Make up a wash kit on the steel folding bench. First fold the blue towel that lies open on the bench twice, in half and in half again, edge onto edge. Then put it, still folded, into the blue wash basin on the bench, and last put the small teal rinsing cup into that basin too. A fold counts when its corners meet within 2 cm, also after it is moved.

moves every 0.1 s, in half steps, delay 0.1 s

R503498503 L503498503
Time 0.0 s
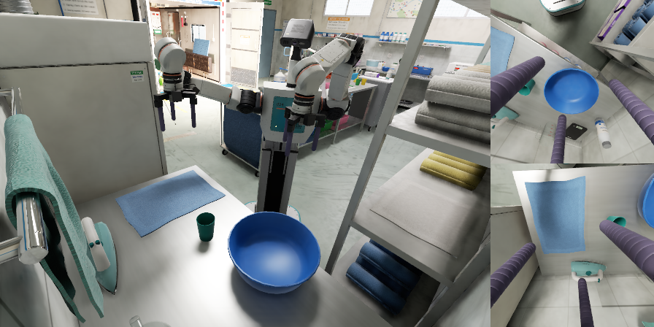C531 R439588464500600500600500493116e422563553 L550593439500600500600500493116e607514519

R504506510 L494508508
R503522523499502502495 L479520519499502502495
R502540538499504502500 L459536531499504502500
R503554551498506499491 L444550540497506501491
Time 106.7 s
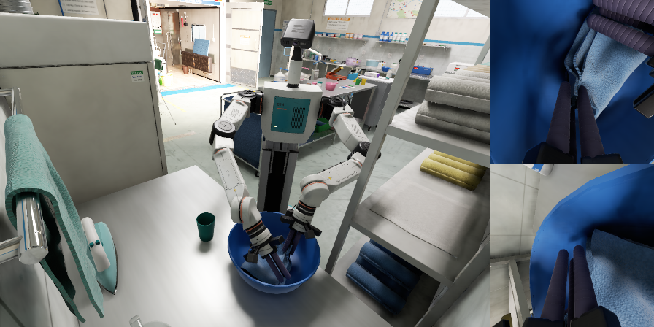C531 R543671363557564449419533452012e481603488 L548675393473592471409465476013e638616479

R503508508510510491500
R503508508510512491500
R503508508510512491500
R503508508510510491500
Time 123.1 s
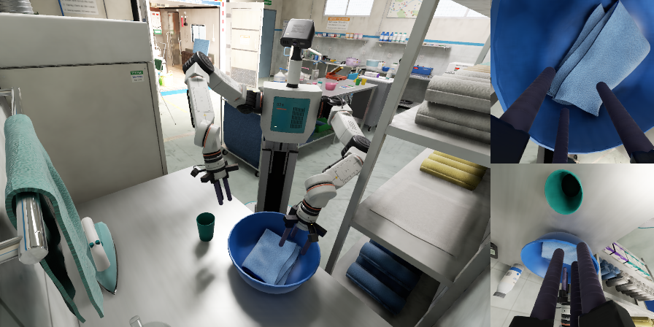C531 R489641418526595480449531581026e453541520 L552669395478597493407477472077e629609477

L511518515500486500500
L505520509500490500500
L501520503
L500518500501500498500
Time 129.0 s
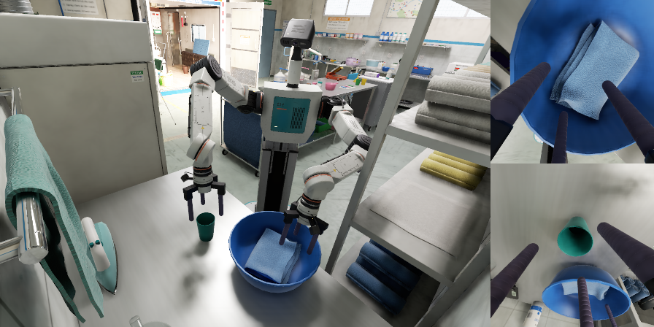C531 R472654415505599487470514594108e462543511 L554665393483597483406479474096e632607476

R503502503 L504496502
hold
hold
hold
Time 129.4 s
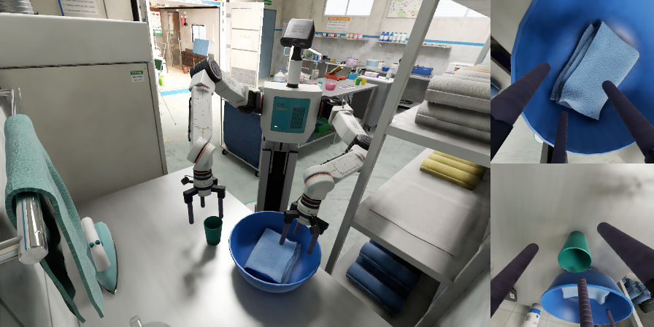C531 R471657415504599487470514594108e462545510 L554664393483597483406479474096e632607476

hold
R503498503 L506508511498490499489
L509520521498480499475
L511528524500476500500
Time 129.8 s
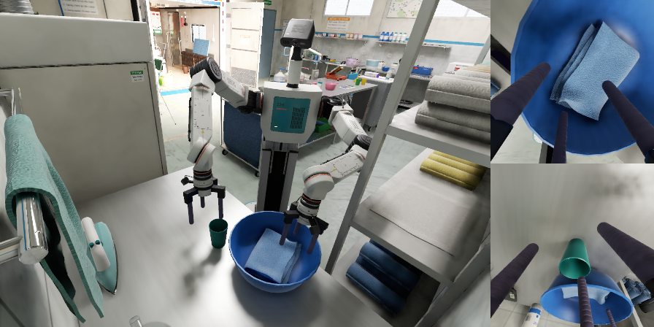C531 R471657415504599487470514594108e462545510 L554665393484597482406479471096e633607476

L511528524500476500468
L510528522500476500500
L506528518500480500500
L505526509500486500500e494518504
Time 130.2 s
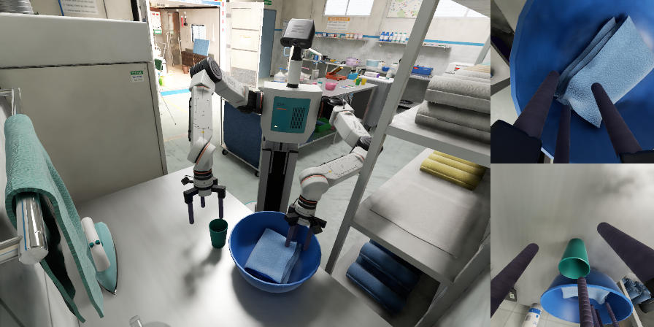C531 R471657415504599487470514594108e462545510 L556672398488597479413479455062e638609477

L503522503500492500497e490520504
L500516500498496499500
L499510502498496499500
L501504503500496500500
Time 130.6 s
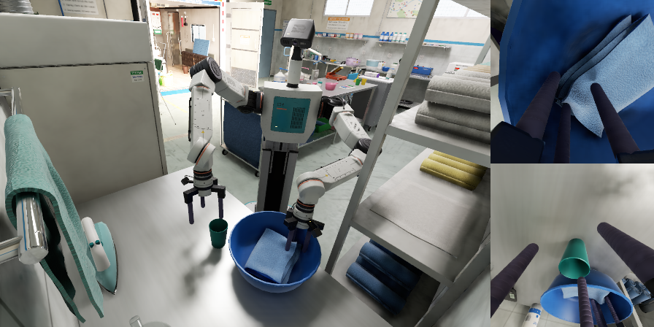C531 R471657415504599487470514594108e462544510 L556677399490597477417479448059e637612478

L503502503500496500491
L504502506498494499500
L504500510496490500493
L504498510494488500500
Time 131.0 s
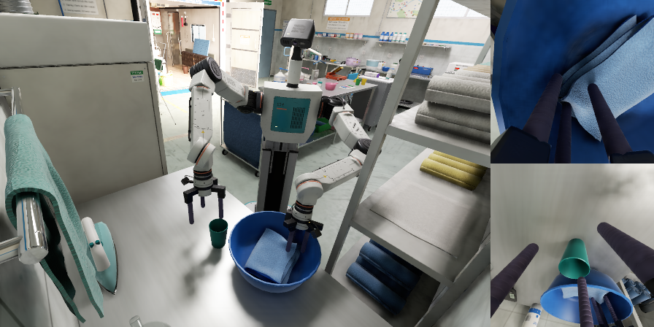C531 R471657415504599486470514594108e462544510 L556678399491597477418480446050e637612478

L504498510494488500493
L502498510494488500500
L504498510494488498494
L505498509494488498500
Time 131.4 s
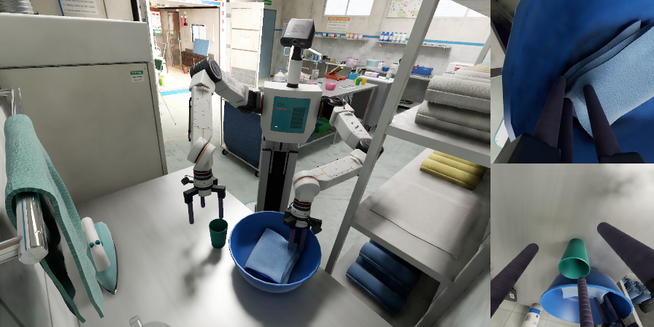C531 R471657415504599487470514594108e462544510 L556679401494596471424477439036e640611478

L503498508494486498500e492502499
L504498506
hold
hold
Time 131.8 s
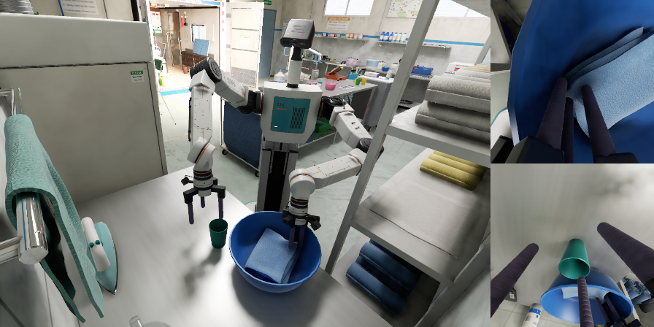C531 R471657415504599487470514594108e462545510 L557679402498595468429476434030e640611478

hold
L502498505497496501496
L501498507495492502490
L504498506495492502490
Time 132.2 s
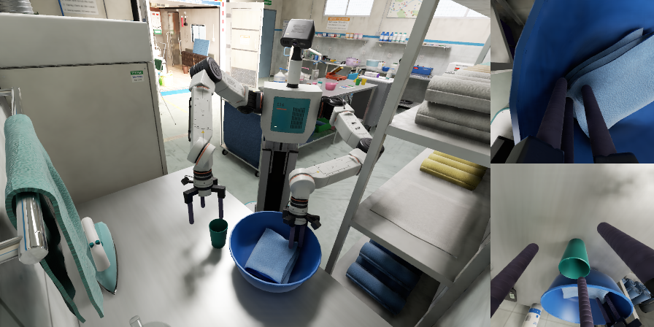C531 R471657415504599487470514594108e462545510 L557679402499594467430475433030e640611478

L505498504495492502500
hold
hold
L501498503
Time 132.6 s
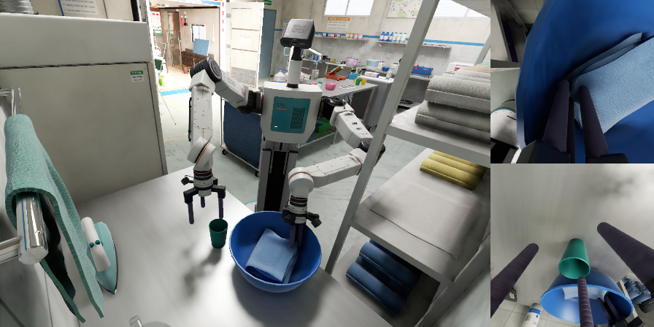C531 R471657415504599487470514594108e462545510 L557679403499593464434472430020e641611478

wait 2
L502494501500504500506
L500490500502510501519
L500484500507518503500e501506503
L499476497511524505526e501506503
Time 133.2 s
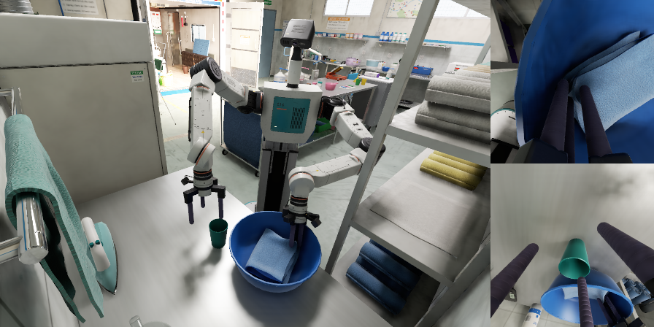C531 R471657415504599487470514594108e462545510 L557678403498593464432472432023e642611478

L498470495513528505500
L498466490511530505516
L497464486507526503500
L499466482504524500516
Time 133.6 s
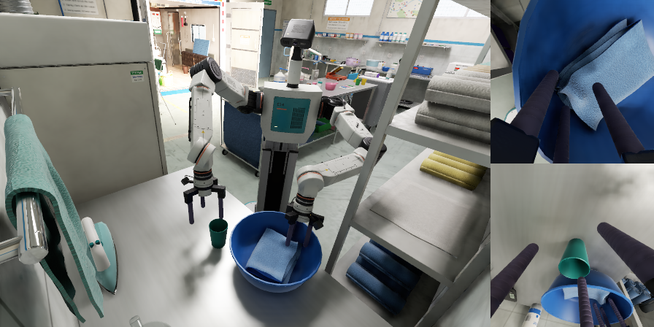C531 R471657415504599486470514594108e462545510 L556673402489596473421475443065e642610478

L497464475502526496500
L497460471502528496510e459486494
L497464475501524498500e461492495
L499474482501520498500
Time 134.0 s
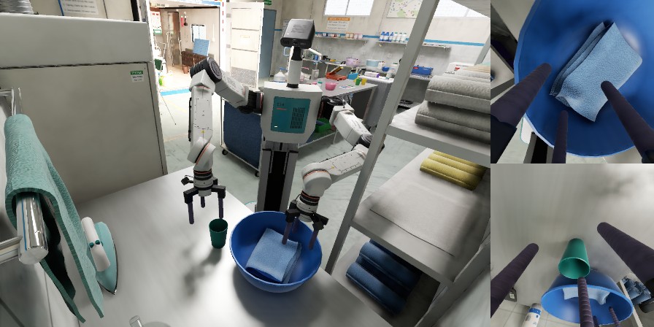C531 R471657415504599486470514594108e462545510 L555664395485597480410478462096e636606477

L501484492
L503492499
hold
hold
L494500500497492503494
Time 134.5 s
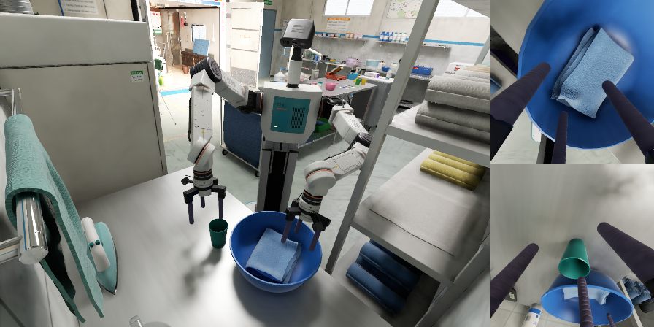C531 R471657415504599487470514594108e462545510 L555661393484597481407479470096e633604476

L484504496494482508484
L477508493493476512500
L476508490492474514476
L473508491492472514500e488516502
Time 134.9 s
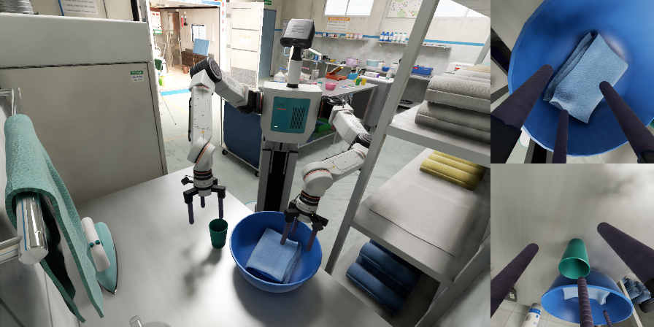C531 R471657415504599486470514594108e462545510 L552662392482596477411475463086e633605476

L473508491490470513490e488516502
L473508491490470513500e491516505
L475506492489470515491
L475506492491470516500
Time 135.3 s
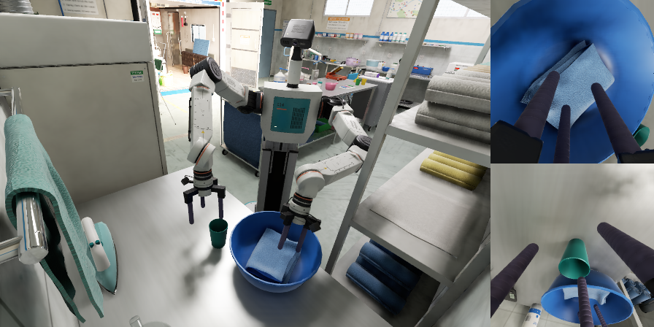C531 R471657415504599487470514594108e462545510 L545665389479592466426462445061e632608477

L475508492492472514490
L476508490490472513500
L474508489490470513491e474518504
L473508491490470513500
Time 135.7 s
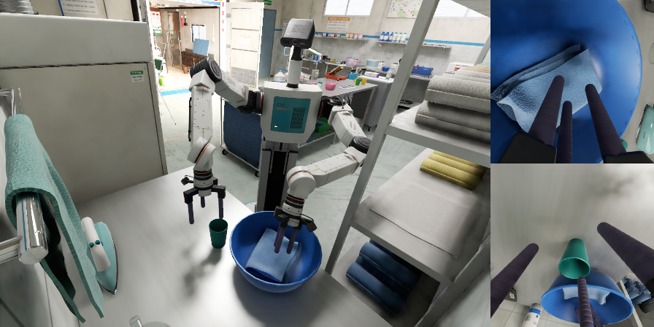C531 R471657415504599486470514594108e462544510 L540666386478587456442452434042e630609477

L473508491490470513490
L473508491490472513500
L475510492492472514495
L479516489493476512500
